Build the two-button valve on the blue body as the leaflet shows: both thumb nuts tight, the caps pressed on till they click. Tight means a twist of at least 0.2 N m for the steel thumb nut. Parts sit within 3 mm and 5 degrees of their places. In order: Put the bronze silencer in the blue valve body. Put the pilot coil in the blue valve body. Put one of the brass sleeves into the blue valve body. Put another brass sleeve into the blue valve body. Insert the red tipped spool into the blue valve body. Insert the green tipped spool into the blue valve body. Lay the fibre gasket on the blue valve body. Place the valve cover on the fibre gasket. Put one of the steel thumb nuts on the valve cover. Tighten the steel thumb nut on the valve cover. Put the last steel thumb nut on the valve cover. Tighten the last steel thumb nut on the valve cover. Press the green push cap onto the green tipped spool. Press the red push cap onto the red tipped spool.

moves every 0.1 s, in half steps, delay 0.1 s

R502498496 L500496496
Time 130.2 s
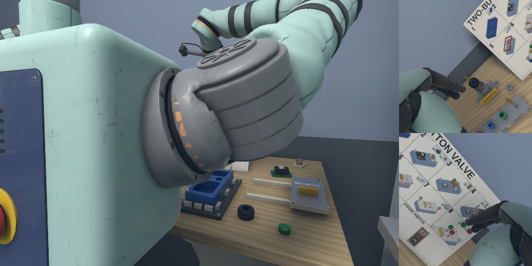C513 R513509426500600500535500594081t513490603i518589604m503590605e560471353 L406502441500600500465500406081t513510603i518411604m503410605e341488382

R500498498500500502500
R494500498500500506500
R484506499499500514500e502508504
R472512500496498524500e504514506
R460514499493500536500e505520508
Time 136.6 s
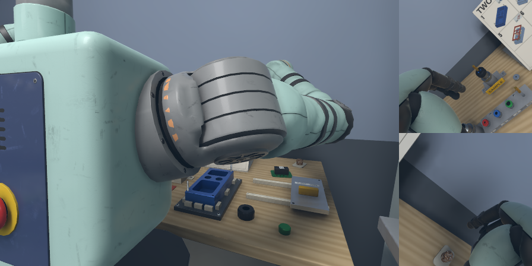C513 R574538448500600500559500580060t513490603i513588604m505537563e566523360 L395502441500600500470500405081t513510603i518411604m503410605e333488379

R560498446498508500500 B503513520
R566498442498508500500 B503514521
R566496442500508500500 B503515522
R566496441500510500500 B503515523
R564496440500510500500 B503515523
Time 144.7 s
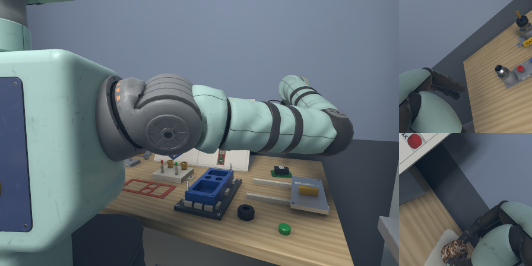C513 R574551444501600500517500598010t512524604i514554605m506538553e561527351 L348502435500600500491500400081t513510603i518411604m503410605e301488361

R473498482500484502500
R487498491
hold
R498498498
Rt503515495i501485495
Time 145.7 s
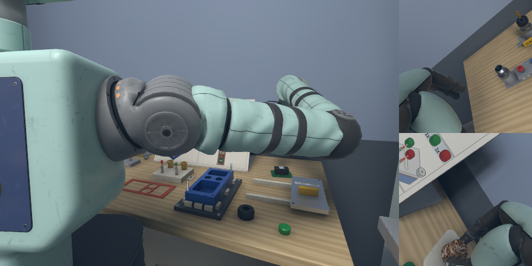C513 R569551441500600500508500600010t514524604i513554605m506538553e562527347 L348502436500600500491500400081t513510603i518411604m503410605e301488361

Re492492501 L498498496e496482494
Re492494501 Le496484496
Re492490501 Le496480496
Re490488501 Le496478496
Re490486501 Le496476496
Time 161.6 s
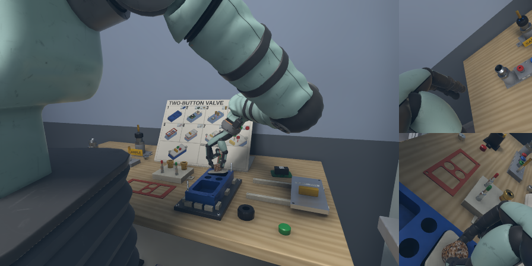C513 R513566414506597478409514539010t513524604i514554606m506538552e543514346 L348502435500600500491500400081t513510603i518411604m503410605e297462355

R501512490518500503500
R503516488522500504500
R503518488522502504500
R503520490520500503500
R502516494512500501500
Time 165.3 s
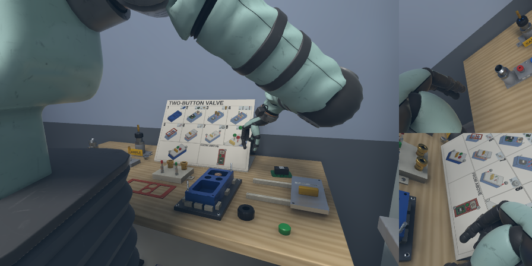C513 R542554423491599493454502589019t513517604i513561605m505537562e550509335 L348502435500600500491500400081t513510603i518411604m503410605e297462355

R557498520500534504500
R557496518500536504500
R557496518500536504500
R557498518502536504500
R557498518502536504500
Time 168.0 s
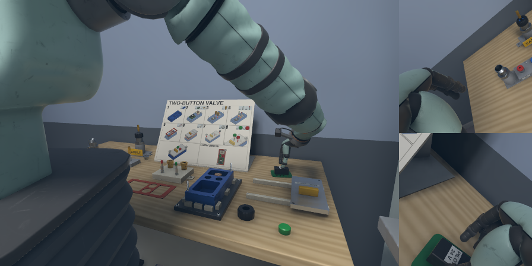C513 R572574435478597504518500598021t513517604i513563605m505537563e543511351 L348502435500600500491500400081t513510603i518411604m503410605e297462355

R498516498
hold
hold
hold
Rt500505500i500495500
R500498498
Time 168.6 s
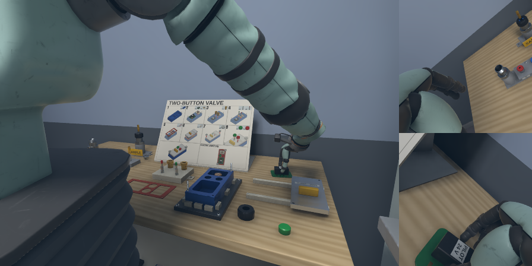C513 R572578435478597504518500598021t513516604i513563605m505537563e541512353 L348502435500600500491500400081t513510603i518411604m503410605e297462355

Ri500495500
Rt500504500i500495500
Ri500495500
Rt500500499i500498500
Rt501506499i501493498m500500499
Rt501512497i502487496m500500497
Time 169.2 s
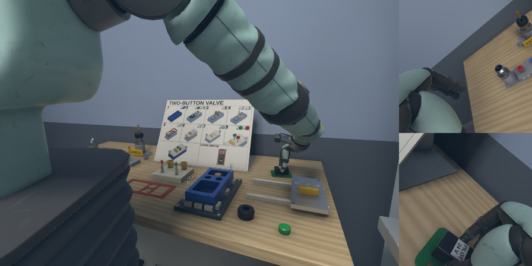C513 R572578435478597504518500598014t513521604i513557606m505537563e541511354 L348502435500600500491500400081t513510603i518411604m503410605e297462355

Rt501516496i502485495
Rm500500497
R498484498500498500500t501517495i502485495m500500497
R500464498500496500500
R500438498500492500500m500500497
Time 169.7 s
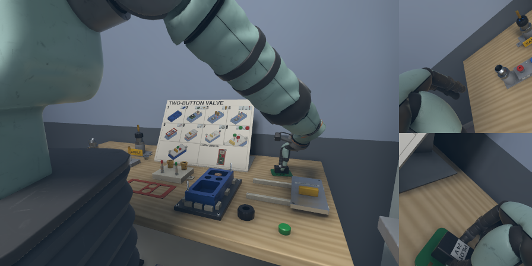C513 R572576435478597504517500598012t512522604i513555605m505537558e541511353 L348502435500600500491500400081t513510603i518411604m503410605e297462355

R500414498500486502500
R492404493498480504500
R479406484498472504500t502516496m500500498
R462426473498468504500
R443460462498464504500
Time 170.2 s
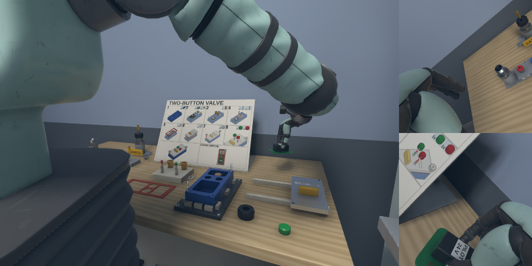C513 R569554433476597499499501600012t512522604i513555605m505537555e548506347 L348502435500600500491500400081t513510603i518411604m503410605e297462355

R431484455496462504500m500501498
R427492453496462504500
R425496453496462504500
R423498451496462504500
R423498451496462504500
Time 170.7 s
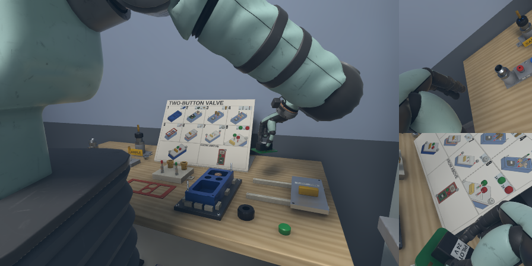C513 R550551421478597487465504593012t512522604i513555605m505538553e551507336 L348502435500600500491500400081t513510603i518411604m503410605e297462355

R425496453496462502500
R425496453494462502500
R423498451494462504500
R423496452496464504500
R423498452496464502500
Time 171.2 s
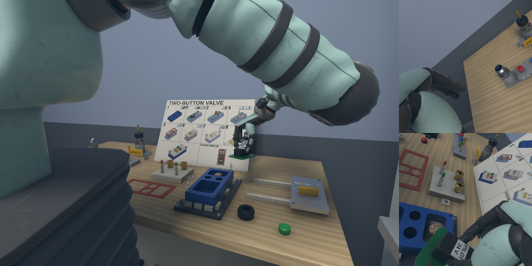C513 R529551407484596476434508575012t512522604i513555605m505538552e552508330 L348502435500600500491500400081t513510603i518411604m503410605e297462355

R423498451494462500500e494508498
R423496451494462500500
R425502453496464502500
R429510455496466502500
R444526464496472500500
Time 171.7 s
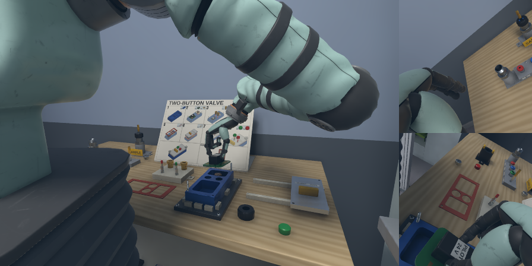C513 R509552394495595468413511548012t512522604i513555605m505538552e551509328 L348502435500600500491500400081t513510603i518411604m503410605e297462355

R469544480498484500500
R487548491
R496536498500498502500
R500520498
hold
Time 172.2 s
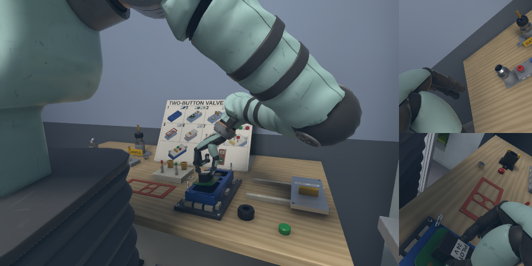C513 R503563390498594466408511538012t512522604i513555605m505538552e547515329 L348502435500600500491500400081t513510603i518411604m503410605e297462355

hold
hold
R500502500500502498500
R500506502498504498500t503516495
R500506500
R500506498
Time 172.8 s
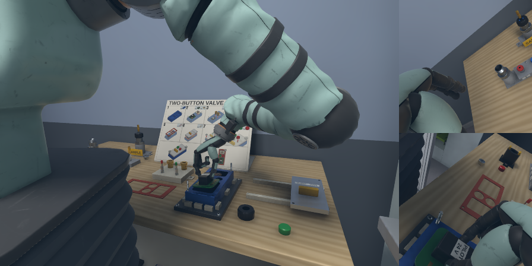C513 R503564390498594466409512539012t513522604i513555605m505538552e546516329 L348502435500600500491500400081t513510603i518411604m503410605e297462355

R498504500e492510499
R498502504502500500500
R500504502504500502500
R500508498506500502500
R500512494512500505500
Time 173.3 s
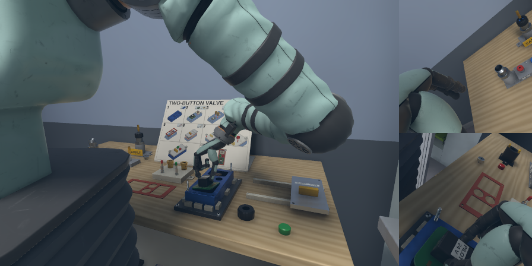C513 R503566391497594467409511540012t513522604i513555605m505538552e544518329 L348502435500600500491500400081t513510603i518411604m503410605e297462355

R501514492516500507500
R503518490516500507500
R503520490512500507500
R502516494508500503500
R500508498
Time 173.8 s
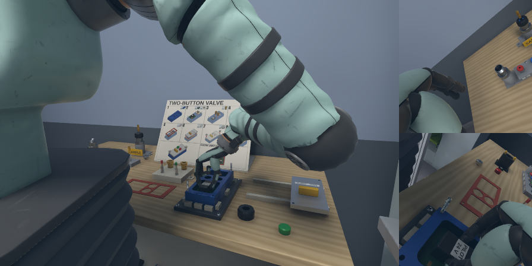C513 R503572390491597478408501540012t513522604i513555605m505538552e541522322 L348502435500600500491500400081t513510603i518411604m503410605e297462355

R500502500
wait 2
Rt501512497i502489497
Rt500504499i500496499
Rt500499500i500501500
Rt500499500i500501500
Rt500498500i500501500
Rt500498500i500502500
Rt500497500i500503500
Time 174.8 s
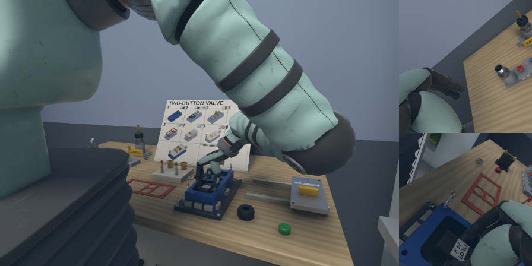C513 R503573390492598479408501540016t513519604i513557605m505538552e540523321 L348502435500600500491500400081t513510603i518411604m503410605e297462355

Rt500498500
R500496498i500503500
R500484498i500504500
R498468498
R498456496508500497500m500499503
R500448494517500493500m500498506e512488477
R498438494521500491500i500499500m500498506e510488473
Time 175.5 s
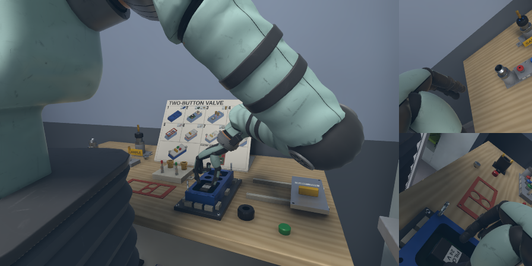C513 R503567390493598482409501540019t513518604i513561605m505538553e543521320 L348502435500600500491500400081t513510603i518411604m503410605e297462355

R498434494523500492500m500500505e512486475
R498448496519500493500t499500500m500501504
R498466496512500495500
R500480498i499500500m500500502
hold
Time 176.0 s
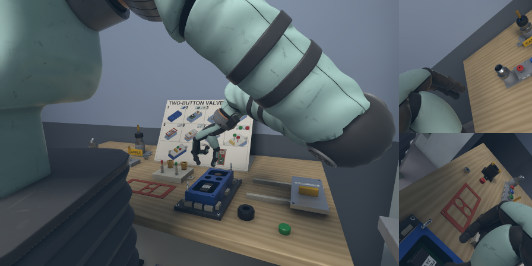C513 R503553390501600500409501541019t513518604i513560605m505537561e546517314 L348502435500600500491500400081t513510603i518411604m503410605e297462355

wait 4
R500498498
hold
hold
hold
Rt500497501i500504501m500500504
Rt500489502i500514502m499504520
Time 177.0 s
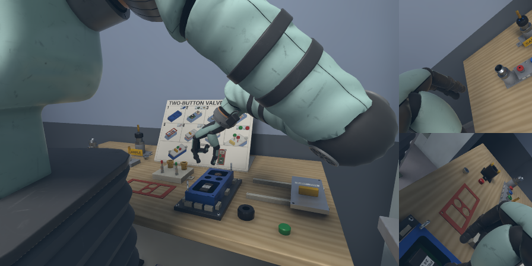C513 R503553390500600500409500540018t512518604i512560605m505536562e546517314 L348502435500600500491500400081t513510603i518411604m503410605e297462355

Rt500480501i503522501m498524537
Rt500477498i502521498m497544536
Rt501483497i505515497m499546521
Rm500529505
Rt500496499m501515500
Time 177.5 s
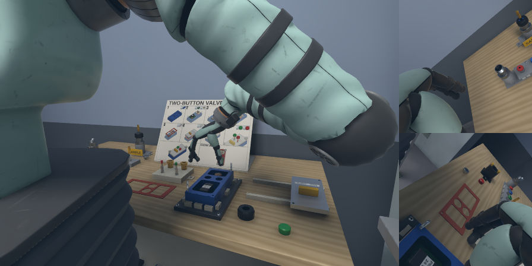C513 R503553390500600500409500540075t512493604i515586605m503575605e546517314 L348502435500600500491500400081t513510603i518411604m503410605e297462355

hold
hold
hold
R502498498
B500502499
R504498498500498500500 B500503497
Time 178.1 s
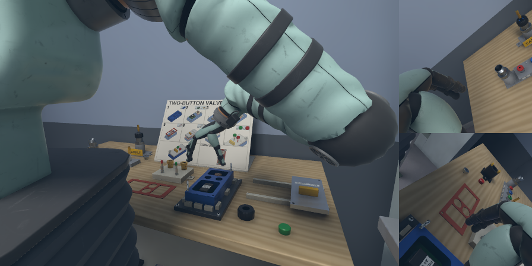C513 R503553390500600500409500540081t513490603i518589604m503590605e546517314 L348502435500600500491500400081t513510603i518411604m503410605e297462355

R504496500 B501504496
R504496502502498500500 B501505495
R506498502 B501506494
R508498503500498500500 B501508494
R510496503500496500500 B501509493
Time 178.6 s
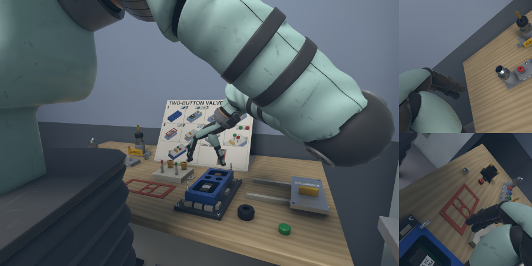C513 R503553390500600501409500541081t513490603i518589604m504590605e544517313 L347502437500600500490500401081t513510603i518411604m503410605e296462358

R510496503500496498500 B501509491
R512498503500496498500 B501510490
R514498505500496500500 B501511490
R514496505500496500500 B502512489
R514496505500496500500 B502513489
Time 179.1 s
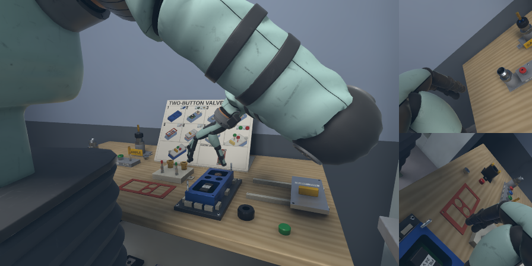C513 R503553389500600500408500540081t513490603i518589604m504590605e539515312 L346502441500600500486500401081t513510603i518411604m503410605e292462364

R514498507500496500500 B501514488
R514498507500496500500 B502514487
R514496505500494500500 B502515487
R518496505500494500500 B502515486
R518496505500494500500 B502515486
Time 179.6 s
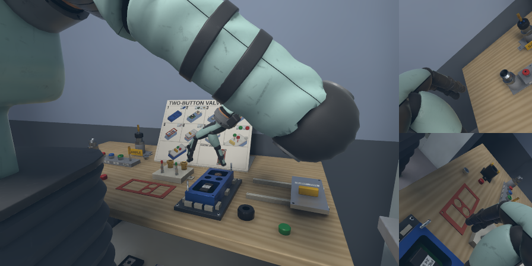C513 R503553390500600500408500540081t513490603i518589604m504590605e532514311 L344502447500600500481500402081t513510603i518411604m503410605e286462372

R520498505500494498500 B502516486
R518498507500496498500 B502516485
R516496507500496500500 B502516485
R518496505500494500500 B502517485
R518498505502494500500 B502517485
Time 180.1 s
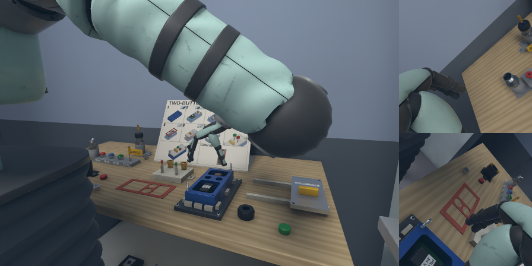C513 R504553389500600500409500541081t513490603i518589604m504590605e525512310 L343502453500600500476500403081t513510603i518411604m503410605e281462382

R518498507502494500500 B502516485
R518498507500494498500 B502516485
R518498505500494500500 B502516486
R518496505500496500500 B502516486
R518496505500496500500 B502515486
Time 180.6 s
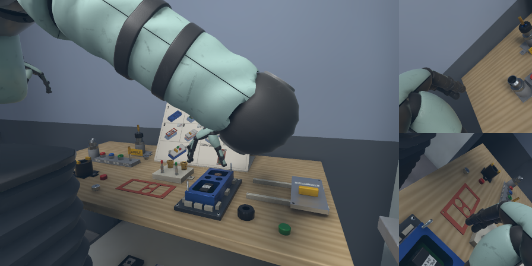C513 R503553389500600501409500541081t513490603i518589604m504590605e516511310 L342502460500600500470500405081t513510603i518411604m503410605e275462392

R516496505500494498500 B502515487
R516496505500494498500 B502514488
R516498505500496500500 B502513488
R514498503500496500500 B502513488
R514498503500496500500 B501512489
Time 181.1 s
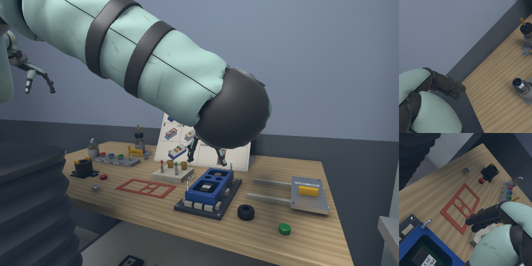C513 R504553389500600500409500541081t513490603i518589604m504590605e509510312 L341502466500600500466500406081t513510603i518411604m503410605e271462402

R512496505500496500500 B501511490
R510496503e499504512 B501510491
R510498501500498500500 B501509491
R510498501500496500500 B501509492
R510498501 B501508494
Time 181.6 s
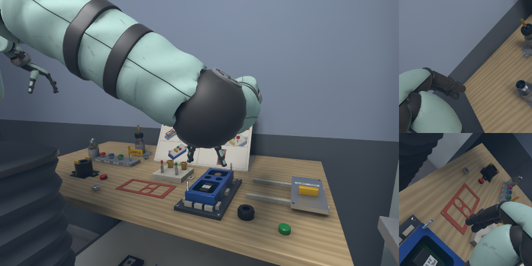C513 R504553388500600500409500542081t513490603i518589604m504590605e503510313 L341502471500600500462500408081t513510603i518411604m503410605e269462409

R506496502 B501506495
R504496500502498498500 B501505495
R506498498 B500504496
B500503498
B500501499
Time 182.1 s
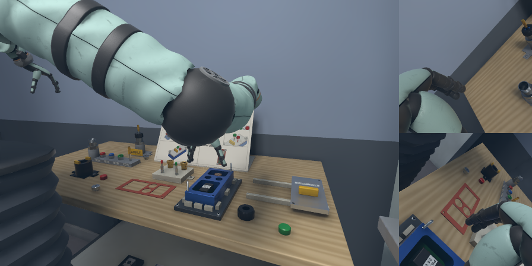C513 R504553388501600501409500541081t513490603i518589604m504590605e500510314 L340502473500600500460500408081t513510603i518411604m503410605e267462413

hold
hold
hold
R500498500
hold
